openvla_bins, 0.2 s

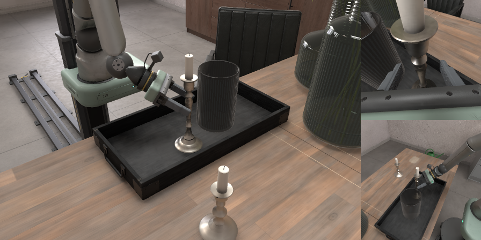R 22 -48 917, 86 48 17, -16 57 -81, 72. Camera 648, -1 -82 -57

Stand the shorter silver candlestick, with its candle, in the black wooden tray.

104 117 122 128 128 128 168
